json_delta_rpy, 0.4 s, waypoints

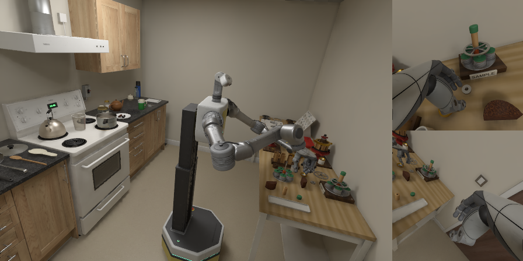R 590 -388 1242, 0 0 -100, 96 30 0, 33, tips 15 26 134, 25 75 135, 7 75 135, -11 43 71. L 827 227 936, 7 -29 -96, -97 -26 0, 33, tips 15 -26 134, 26 -75 135, 7 -75 135, -11 -44 72. Base. Camera 281 -1412 1772, -22 90 -37, 96 27 9

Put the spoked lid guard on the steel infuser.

{"right": {"position": {"x": -0.6, "y": -0.6, "z": 0.0}, "grip": 0.31, "thumb": {"thumb_x": -0.1, "thumb_y": -0.6, "thumb_z": -0.1}, "index": {"index_x": 0.0, "index_y": 0.2, "index_z": 0.0}, "middle": {"middle_x": 0.0, "middle_y": 0.1, "middle_z": 0.1}, "ring": {"ring_x": 0.0, "ring_y": 0.1, "ring_z": -0.2}}, "left": {"position": {"x": -0.4, "y": -0.3, "z": 0.3}, "rotation": {"roll": 0.3, "pitch": 0.0, "yaw": 0.0}, "thumb": {"thumb_x": -0.4, "thumb_y": 0.5, "thumb_z": 0.0}, "ring": {"ring_x": 0.0, "ring_y": 0.0, "ring_z": 0.1}}, "base": {"forward": 84.2, "left": 76.1, "turn_left": 0.1}}
